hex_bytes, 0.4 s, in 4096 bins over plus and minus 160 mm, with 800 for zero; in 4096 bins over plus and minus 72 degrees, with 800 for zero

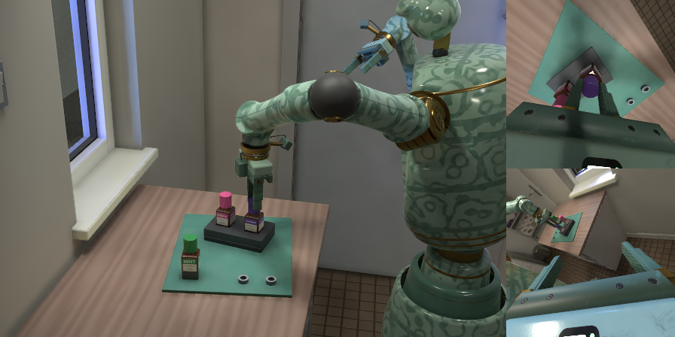R 315 565 1903, -69 51 -52, -36 39 85, 110. L 15 732 1373, 0 100 0, 32 0 -95, 28. Base. Camera 849, 1 43 91, 100 -1 0

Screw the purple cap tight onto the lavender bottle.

80080080080080080000080680580280280981CD61800800800
